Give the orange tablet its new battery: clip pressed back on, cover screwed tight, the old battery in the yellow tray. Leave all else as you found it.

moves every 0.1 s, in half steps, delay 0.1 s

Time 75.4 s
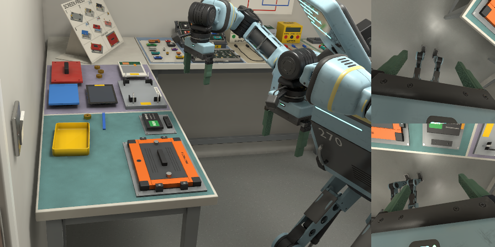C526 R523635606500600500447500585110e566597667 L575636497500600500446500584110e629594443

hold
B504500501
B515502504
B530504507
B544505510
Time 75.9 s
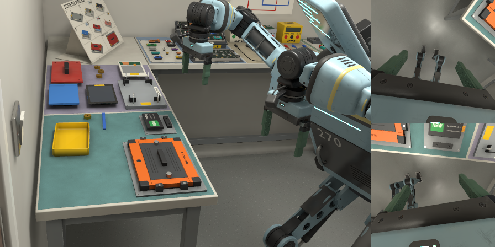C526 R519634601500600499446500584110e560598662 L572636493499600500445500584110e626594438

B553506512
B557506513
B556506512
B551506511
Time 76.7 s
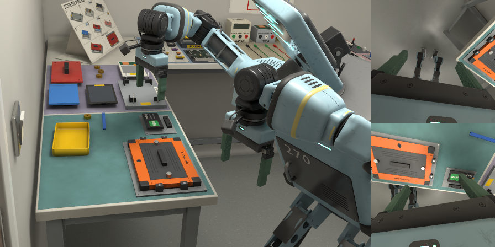C526 R485635566500600500441500581110e525597631 L545637461500600500440500580110e604594411

hold
hold
hold
hold
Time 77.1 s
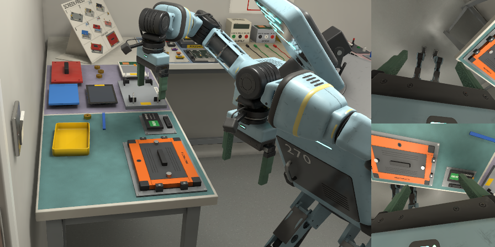C526 R487635567500600500441500581110e526597631 L546636462500600500440500580110e604594412

hold
hold
R508502479500514500500
R517504451500528500460
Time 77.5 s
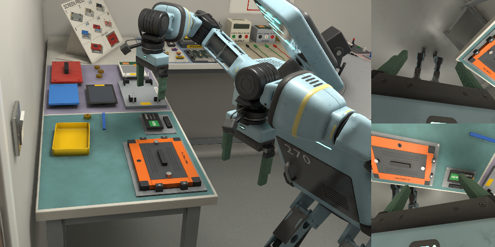C526 R487635565500600500444500583110e525596630 L546636462500600500440500580110e604594412

R525506428500536500460
R531510411500544500460
R536516395500548500460
R539524385498548500460
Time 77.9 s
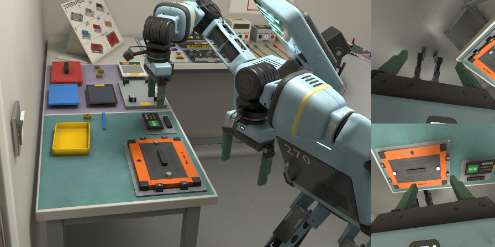C526 R494637546500600501473499596060e525580616 L546636462500600500440500580110e604594412

R542536382498546500464e476454401
R539548385498546500500e455488405
R536560401498548500500e446514416
R528566418498548500500e449526427
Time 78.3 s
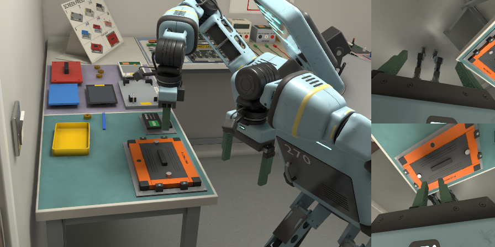C526 R502647522500600501509499600024e516575595 L546636462500600500440500580110e604593412

R520568442498548500500e455534445
R514566463498546500500e461538464
R508554483498540500500e470536483
R503538492498532500500e478528494
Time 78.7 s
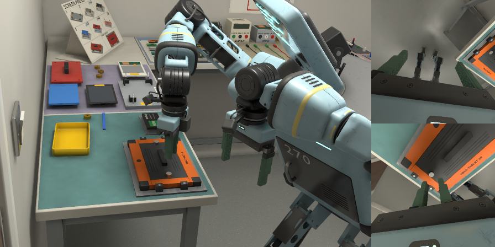C526 R505661513500600501541499591024e508582586 L546636462500600500440500580110e604594412

R500520498498518500500e488516501
R500506500498506500500
hold
hold
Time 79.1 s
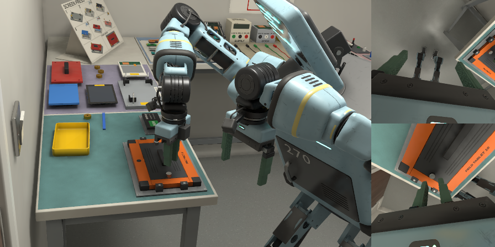C526 R505664513500600500549500587024e507584586 L546636462500600500440500580110e604593412

R498514498500536500500e490516499
R498528498500574500500e489518493
R496536500500586500500
R498534500500582500500
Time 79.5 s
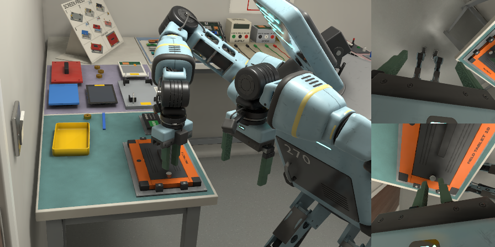C526 R505669512500600500581500558024e505586584 L546636462500600500440500580110e604594412

R500526500500552500500
R500520500
R500516500
R500510500500500500476
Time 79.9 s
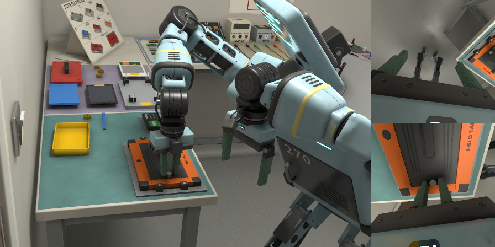C526 R505674512500600500592500538024e505586582 L546636462500600500440500580110e604594412

R500504500
hold
hold
R500500500500492500500
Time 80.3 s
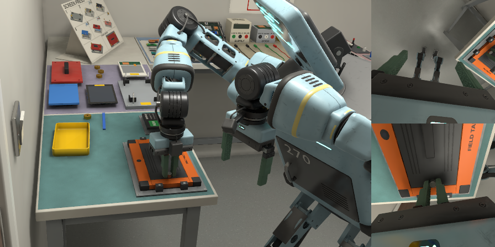C526 R505674512500600500593500538014e505586582 L546636462500600500440500580110e604594412

R500500500500452500500
R500500500500410500500
R500500500500392500500
R500500500500388500500e487528511
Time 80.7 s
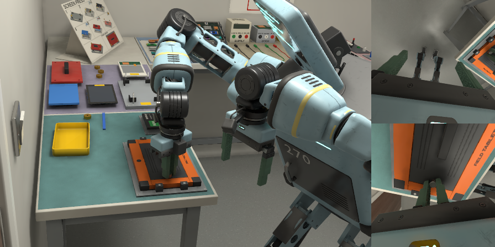C526 R505674512500600500558500582014e503589583 L546636462500600500440500580110e604594412

R498500500500388500500
R498500500500388500500
R498500498500388500500
R498500498500388500500e489524507
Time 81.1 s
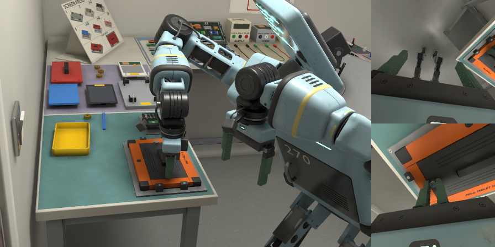C526 R505674512500600500476500597014e501594585 L546636462500600500440500580110e604594412

R498500498500388500500
R498500498498388500500
R498500498498388500500
R498500498500388500500
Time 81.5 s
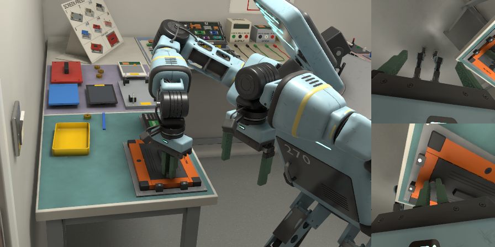C526 R505674513500600500411500546014e500598586 L546636462500600500440500580110e604594412

R498500498500388500500e494516503
R500500498498388500500
R500500498498388500500
R500500498498388500500e496516504
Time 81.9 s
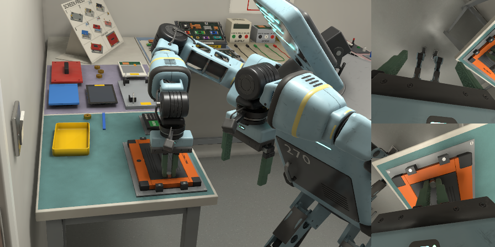C526 R505674513500600500407500464014e499601587 L546636462500600500440500580110e604594412

R500500498500388500500
R500500498500388500500
R500500498498388500500e496514504
R500500498498388500500
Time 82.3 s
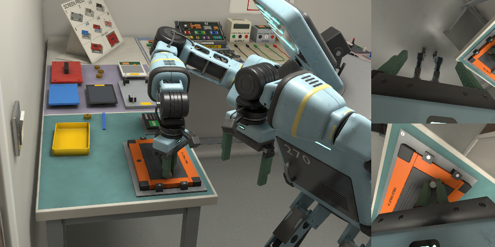C526 R505674512500600500466500406014e498604587 L546636462500600500440500580110e604594412

R500500498498388500500
R500500498500388500500e496514502
R500500498500388500500
R500500498498388500500
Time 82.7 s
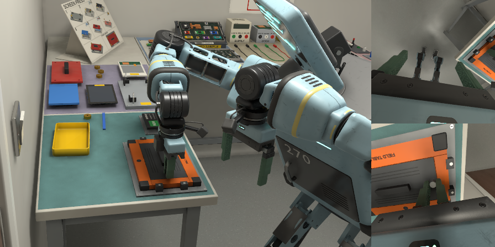C526 R505674512500600500548501413014e497606588 L546636462500600500440500580110e604594412

R500500498500388500500e496514504
R500500500500396500500
R500500500498436500500
R500500500498478500500
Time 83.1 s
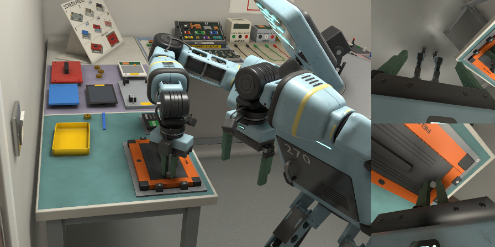C526 R505674512500600500593500464014e496608588 L546636462500600500440500580110e604593412

hold
R500500500500500500500
R500500500500508500510
R500500500500550500506
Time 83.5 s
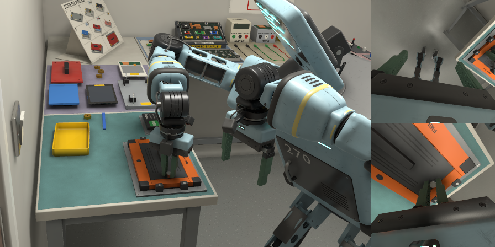C526 R505674512500600500593500464014e496608588 L546636462500600500440500580110e604593412

R500500500500594500500
R500500500500614498500e502494498
R500500498500618500500
R500500500500618500500
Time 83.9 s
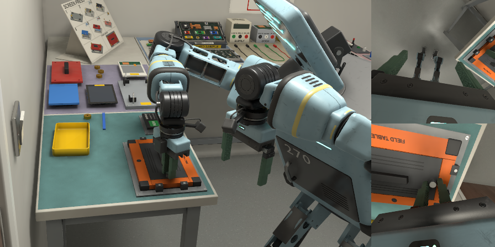C526 R505674512500600500539500408020e497606588 L546637462500600500440500580110e604594412

R500498500500618500500e502492498
R500500500500618500500
R500502500500618500500
R500500500500618498500
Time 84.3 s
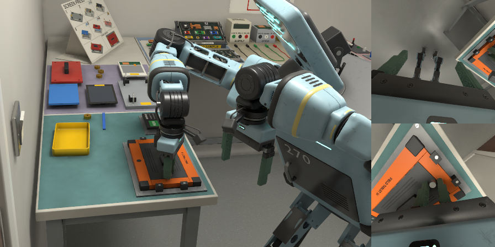C526 R505674512499600500453500412020e498603587 L546636462500600500440500580110e604594412

R500500500500618498500e502492498
R500500500500618500500
R500500500500618500500
R500500500500618500500e504488496
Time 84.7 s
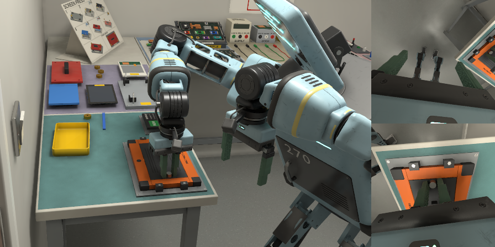C526 R505674512500600500402500482020e499600587 L546636462500600500440500580110e604593412

R500500500500618500500
R500500500500618500500
R500500500500618498500
R500500500500618498500e506484497
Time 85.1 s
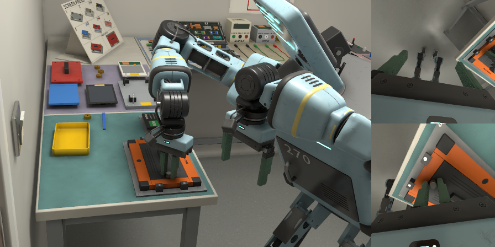C526 R505674512500600500425500566020e500596586 L546636462500600500440500580110e604594412

R500500500500618500500
R502500500500618500500e507486495
R500498500500618500500
R500500500500618500500
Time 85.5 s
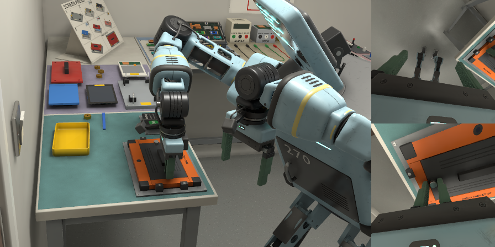C526 R505674512500600500505500600020e502593585 L546636462500600500440500580110e604594412

R500500500500618500500
R500500500500618498500e509482493
R500500500500602500490
R500500502500518500500
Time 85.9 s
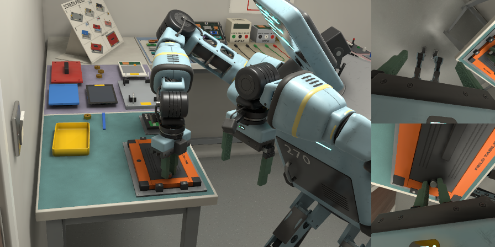C526 R505674512500600500578500562015e504588583 L546636462500600500440500580110e604594412

R500500500500428500500
R498500500500390500500
R498500500500382500495e487526511
R498500500500382500500
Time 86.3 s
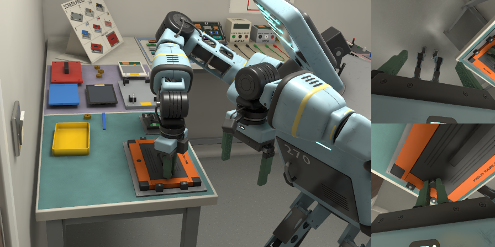C526 R505674512500600500521500598015e502592584 L546636462500600500440500580110e604594412

R498500500500382500500
R498500498498382500500
R498500498498382500500e491524507
R498500498498382500500
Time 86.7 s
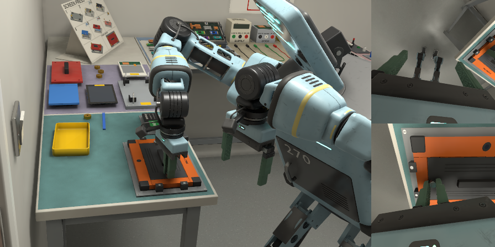C526 R505674513500600500436500577015e500596586 L546636462500600500440500580110e604594412

R498500498498382500500
R498500498500382502500e494516503
R498500498498382502500
R500500498498382500500
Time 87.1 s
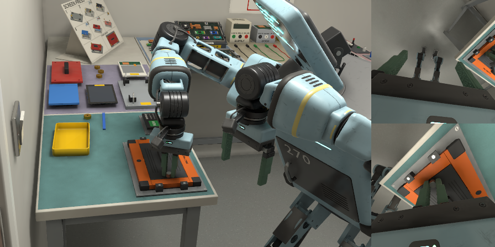C526 R505674513500600500400500498015e499600587 L546636462500600500440500580110e604594412

R500500498500382500500e494516501
R500500498500382500500
R500500498500382500500
R500500498498382500500e496516504
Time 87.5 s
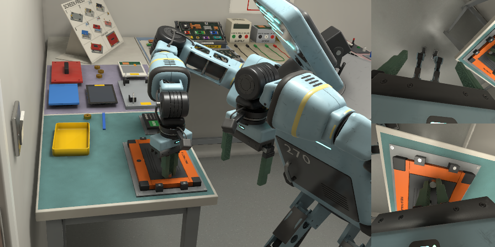C526 R505674513500600501439500421015e498603587 L546636462500600500440500580110e604594412

R500500498498382500500
R500500498500382500500
R500500498500382500500e496514502
R500500498500382500500
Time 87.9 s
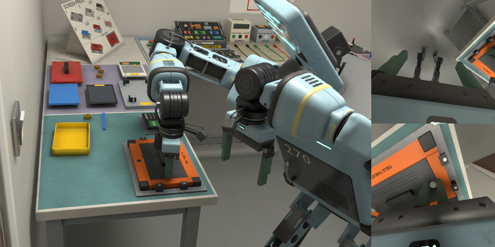C526 R505674512500600500524500403015e497606588 L546636462500600500440500580110e604594412

R500500498498382500500
R500500498498382500500e498512504
R500500500500390500500
R500500500500432500500
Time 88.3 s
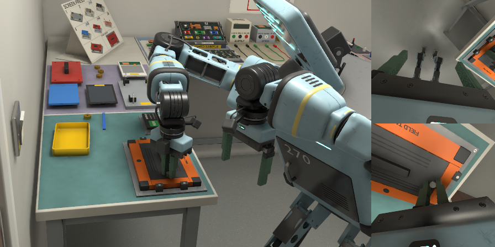C526 R505674512500600500590500456015e496608588 L546636462500600500440500580110e604594412

R500500500500476500500
hold
hold
R500500500500550500510e500500500
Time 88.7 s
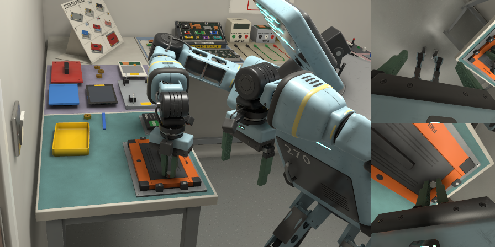C526 R505674512500600500594500466015e496608588 L546636462500600500440500580110e604594412

R500500500500600500506
R500500500500616500500
R500498498500618500500e502490500
R500498500500618500500
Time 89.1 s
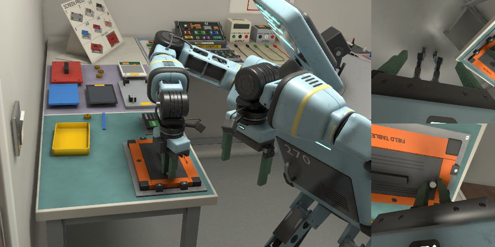C526 R505674512500600500539500408021e497606588 L546636462500600500440500580110e604594412

R500500500500618500500e502492498
R500500500500618500500
R500500500500618500500
R500500500500618500500e502492498
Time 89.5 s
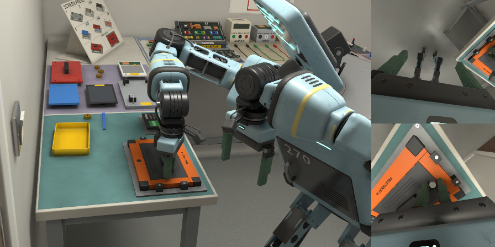C526 R505674512500600500453500412021e498603587 L546636462500600500440500580110e604594412

R500500500500618500500
R500500500500618498500
R500500500500618498500
R500500500500618500500e504488496
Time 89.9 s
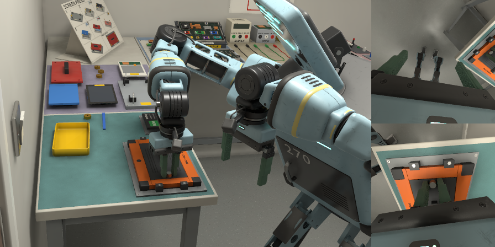C526 R505674512500600500402500482021e499600587 L546636462500600500440500580110e604594412

R500500500500618500500
R500500500500618500500
R500500500500618500500e505488494
R500500500500618500500
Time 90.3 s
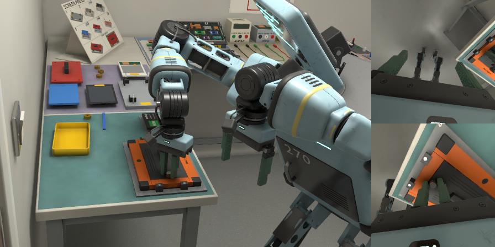C526 R505674512499600500425500566021e500597586 L546636462500600500440500580110e604594412

R500500500500618498500
R500500500500618498500
R502500500500618500500e509480495
R500500500500618500500
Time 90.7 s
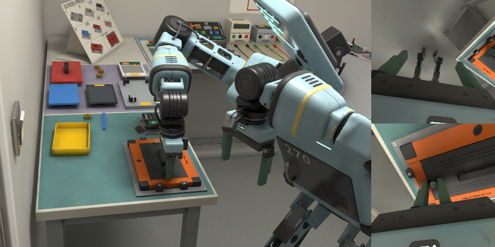C526 R505674512500600500505500600021e501593585 L546636462500600500440500580110e604594412

R500500500500618500500
R500500500500618500500e509480491
R500500500500602500490
R500500500500518500500
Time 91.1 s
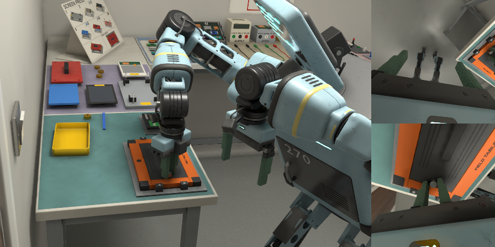C526 R505674512500600500578500562018e504588583 L546636462500600500440500580110e604593412

R500500500500430500500
R498500500500390500500
R498500500500382500500e487530511
R498500500500380500495
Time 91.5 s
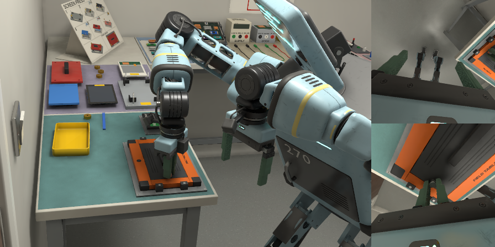C526 R505674512500600500521500598015e502592584 L546636462500600500440500580110e604594412

R498500500500380500500
R498500498500382500500
R498500498498382500500
R498500498498382500500e491522507
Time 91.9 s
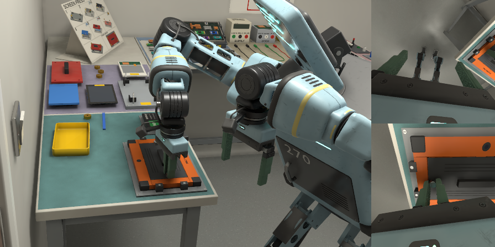C526 R505674513500600500436500577015e500596586 L546636462500600500440500580110e604594412

R498500498498382500500
R498500498498382500500
R498500498500382500500e494518503
R498500498500382502500
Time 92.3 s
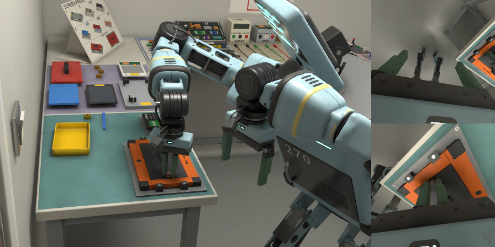C526 R505674513500600501400500498015e499600587 L546636462500600500440500580110e604594412

R500500498498382500500
R500500498498382500500e496516504
R500500498498382500500
R500500498498382500500
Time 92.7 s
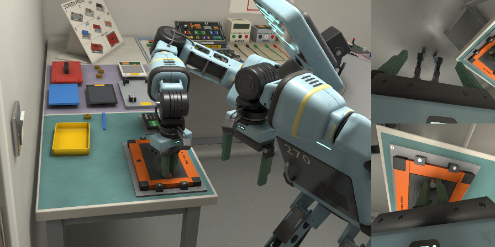C526 R505674513500600500439500421015e498603587 L546636462500600500440500580110e604594412

R500500498500382500500e496512502
R500500498500382500500
R500500498498382500500e496516504
R500500498498382500500
